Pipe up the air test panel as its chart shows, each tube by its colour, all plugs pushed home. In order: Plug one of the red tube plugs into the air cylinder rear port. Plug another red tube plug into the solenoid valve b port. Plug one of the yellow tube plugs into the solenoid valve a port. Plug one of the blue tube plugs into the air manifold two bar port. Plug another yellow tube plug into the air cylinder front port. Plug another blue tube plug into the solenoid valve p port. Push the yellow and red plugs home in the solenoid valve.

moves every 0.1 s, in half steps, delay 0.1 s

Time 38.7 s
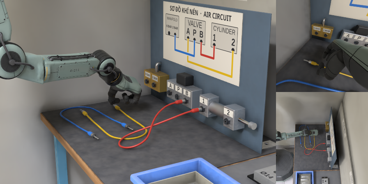C517 R483631643479588542590500544010t522536628i523577630m508552590r487548580e406566546

R483528527
R487524519
R491522512
R496520506
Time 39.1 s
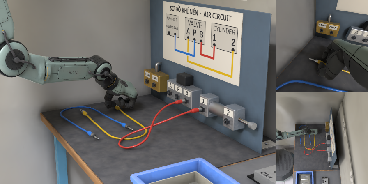C517 R479637649479588542590500544010t522536628i523577630m508552590r487548580e407565549

R498514504500502500500
hold
R500500502500500500500
hold
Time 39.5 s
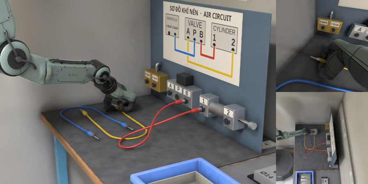C517 R478640650480588542590500543010t522536628i523577630m508552590r487548580e408565550

Rt500503500i500497500
Rt500504500i501495500
hold
Ri501495500
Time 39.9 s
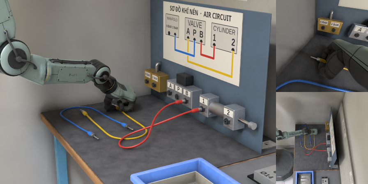C517 R478640650479588542590500544005t522539628i524574630m508552590r487548580e408565550

Ri500495500
Rt500501500i500495500
Rt500503500i500501500
Rt500501500i500499499
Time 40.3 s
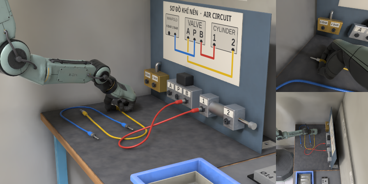C517 R478640650479588542590500544002t522540628i524569631m508552590r487548580e408565550

Rt500504498i501495497m500500497r500501497
Rt501507496i502490495m500499496r500500496
Rt501508496m500500496
Rt501509496i502490496m500500496r500500497
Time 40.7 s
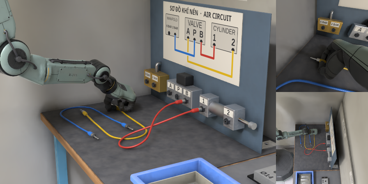C517 R478640650479588542590500544000t523541628i525568630m508552587r487548577e408565550

Rm500500496r500500497
Rt501506498i501494497m500500496r500500497
Rt500504498i500496498m500500496r500501497
R502496498500504500500m500500496r500501497
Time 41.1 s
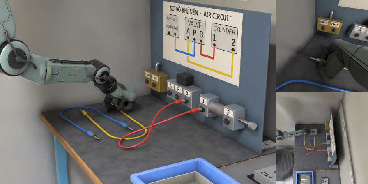C517 R478640650479588542590500544000t523541628i525567631m508552581r487548573e408565550

R504488496498512500500m500500496r500501497
R504478492498520502500m500501497r500501497
R506470490498526502500
R509468486498532500500t501506498i501495498m500502499r500501498
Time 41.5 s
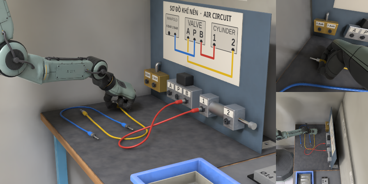C517 R479637649483589543594502533000t522541628i525567631m508553577r486550569e406565549

R513468485498534500500t501507497i501494497r500502499
R517472481498536502500t501508497i501493496
R519476479498536502500t501508496i501492495
R521480477498534502500t502509496i502491495
